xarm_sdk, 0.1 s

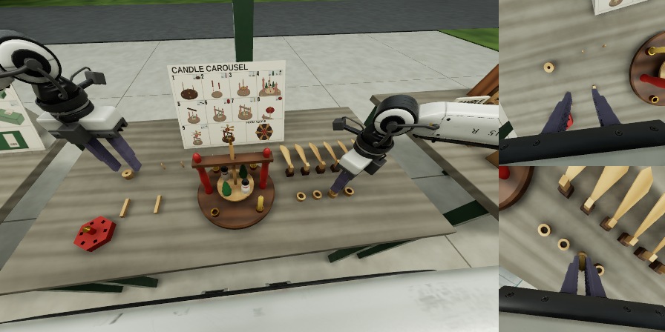R 390 -310 52, 0 0 -100, 51 -86 0, 13. L 459 300 146, 0 0 -100, -9 -100 0, 45. Base. Head -6 52. Camera 145 -7 499, 62 -6 -78, -10 -100 0
right.set_servo_cartesian([389.7, -309.9, 51.6, -179.8, 0.0, 30.8])
right.set_gripper_position(83)
left.set_servo_cartesian([459.0, 299.6, 145.9, 180.0, 0.0, -5.0])
left.set_gripper_position(301)
base.move(0.0, 0.0, 0.0)
head.move(-5.6, 51.6)

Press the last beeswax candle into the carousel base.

right.set_servo_cartesian([389.8, -308.9, 73.6, -179.8, 0.0, 30.8])
right.set_gripper_position(3)
